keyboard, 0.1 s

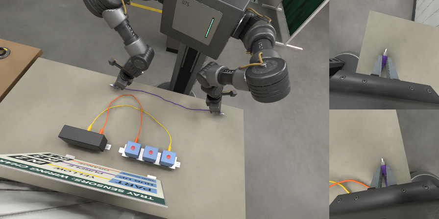R -170 740 522, -51 86 9, 18 0 98, 13. L 386 739 397, 50 86 -12, -24 0 -97, 13. Base. Camera 759, 11 88 47, 99 -13 0

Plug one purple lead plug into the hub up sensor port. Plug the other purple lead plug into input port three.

R> a3 r9 s5 q3 x13 L> a7 r9 s4 e3 x13
